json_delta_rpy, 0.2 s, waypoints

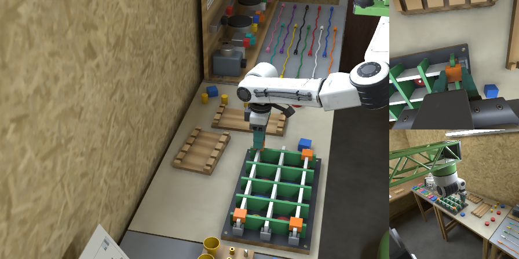R 688 227 89, 0 0 -100, 1 -100 0, 31. Base. Camera 474 1520 1081, 25 -77 -59, -96 -28 -4

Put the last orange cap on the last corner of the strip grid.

{"arm": {"position": {"x": -0.4, "y": 0.1, "z": -11.0}, "grip": 0.00}, "base": {"forward": 0.0, "left": -0.1, "turn_left": 0.0}}
